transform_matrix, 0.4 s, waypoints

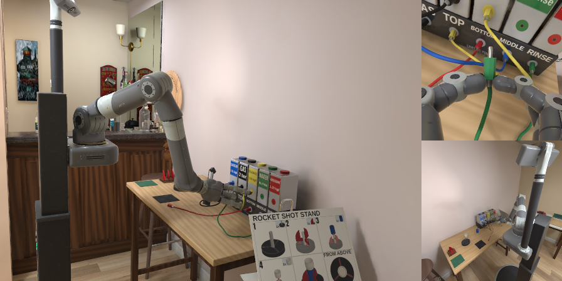R 624 -275 139, 89 15 -43, 27 -94 22, 7, tips 0 -19 159, 30 106 170, 0 12 161, -30 57 187. Base. Camera -175 -1486 622, 49 86 -15, 87 -48 5
matrix: 0.370 0.270 0.889 0.624 0.313 -0.937 0.155 -0.275 0.875 0.221 -0.431 0.139; gripper: 0.007; thumb: 0.000 -0.019 0.159; index: 0.030 0.106 0.170; middle: 0.000 0.012 0.161; ring: -0.030 0.057 0.187
base: 0.000 0.000 0.000

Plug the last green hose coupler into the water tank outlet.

matrix: 0.592 -0.009 0.806 0.690 0.126 -0.987 -0.103 -0.300 0.796 0.163 -0.583 0.149; gripper: 0.000; thumb: 0.000 -0.003 0.149; index: 0.030 0.102 0.173; middle: 0.000 -0.012 0.145; ring: -0.030 0.102 0.173
base: 0.000 0.000 -0.003
